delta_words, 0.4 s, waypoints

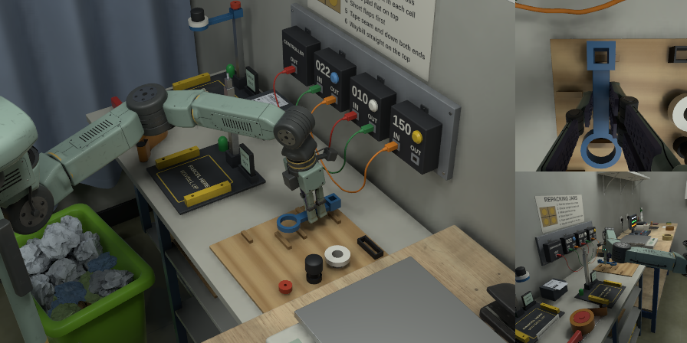R 65 1105 1335, 15 98 9, 50 0 -87, 19. Camera 1165, -3 60 80, 100 6 0

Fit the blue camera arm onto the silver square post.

R left 85 up 106 away 85 tipaway 0 close 7
